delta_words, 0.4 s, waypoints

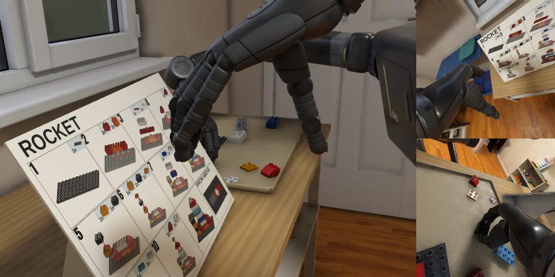R -17 382 989, 0 100 0, 45 0 -89, 26, tips 15 25 124, 23 66 125, 6 66 125, -10 40 64, -21 39 58. L 36 128 364, 0 100 0, 100 0 -10, 96, tips 15 12 123, 21 -106 124, 4 -106 125, -13 -107 122, -28 -104 102. Base. Camera 406, -1 32 95, 100 3 0

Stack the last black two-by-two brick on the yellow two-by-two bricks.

R left 25 up 41 away 44 cw 10 close 16t503534488i498484495m499484493r500500496l501501496 L right 0
